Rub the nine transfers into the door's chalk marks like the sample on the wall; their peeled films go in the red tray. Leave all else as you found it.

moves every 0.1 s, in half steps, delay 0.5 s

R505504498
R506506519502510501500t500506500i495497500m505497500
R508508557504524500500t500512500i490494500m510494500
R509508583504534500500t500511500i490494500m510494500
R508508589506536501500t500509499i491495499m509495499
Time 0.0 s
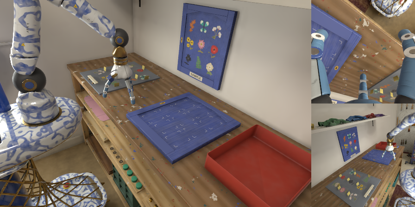C532 R465620452500600499437501577142t500418647i571541647m429541647e406513435

R508508589507538499500t500506500i491495500m509495500
R508510589507538499500t500505500i490495500m510495500
R508510589506538501500t500506500i490494500m510494500
R508508589506538501500t500507500i490494500m510494500
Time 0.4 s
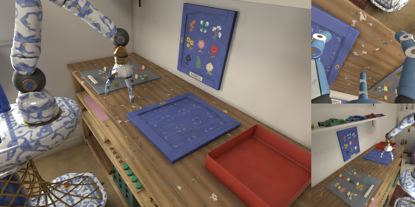C532 R466620461501600501449499586127t500429647i562536647m438536647e408514438

R508508589507536499500t500508500i490494500m510494500
R508510589507536499500t500508500i490494500m510494500
R509510587507538499500t500508500i490494500m510494500
R508510589507538499500t500508500i490494500m510494500
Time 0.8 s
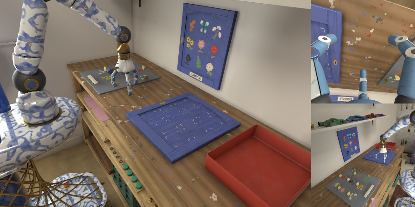C532 R467622482502600505477496597102t500437647i549529647m451529647e412516445

R507510588507538499500t500509500i489494500m511494500
R507510588506538501500t500510500i489494500m511494500
R509510587506538501500t500512500i489494500m511494500
R510510590507536499500t500512500i489494500m511494500
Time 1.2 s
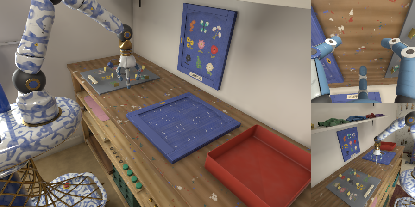C532 R468623498504600508500492600080t500446647i539523647m461523647e415519452

R508510589505536498500t500512500i491494500m509494500
R508508589505538498500t500513500i495497500m505497500
R509510587507538499500t500513500i497498500m503498500
R508510589507538499500t500502499i497498499m503498499
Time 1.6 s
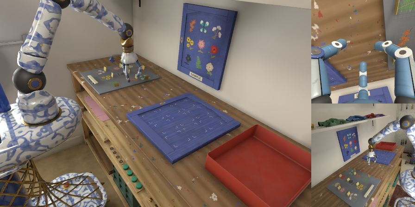C532 R469624519508599511531488594050t500460647i525515647m475515647e417524462

R508510589506538501500t500509496i486492493m515492493
R508510589507536499500t500503500i499500500m501500500
R509512587505536498500t500506498i494496497m506497497
R509512587505538498500t500513495i487492492m513492492
